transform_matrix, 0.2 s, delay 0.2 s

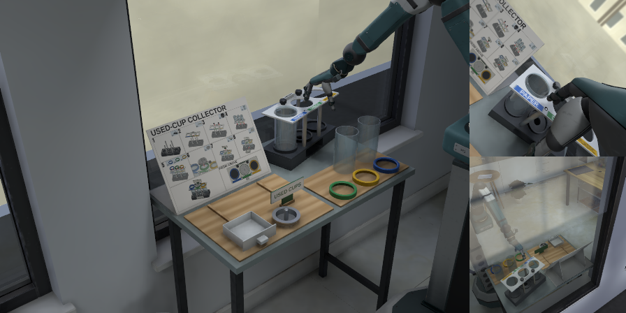R 133 -574 262, 1 -2 -100, 9 -100 2, 96, tips 15 -12 123, 21 101 126, 4 106 126. Base. Camera 1557 540 1077, -58 -64 -50, -73 68 -3
matrix: 0.996 0.094 0.006 0.133 0.094 -0.995 -0.017 -0.574 0.004 0.018 -1.000 0.262; gripper: 0.096; thumb: 0.015 -0.012 0.123; index: 0.021 0.101 0.126; middle: 0.004 0.106 0.126
base: 0.000 0.000 0.000

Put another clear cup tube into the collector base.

matrix: 1.000 0.030 -0.001 0.090 0.030 -1.000 0.003 -0.496 -0.001 -0.003 -1.000 0.224; index: 0.021 0.106 0.124
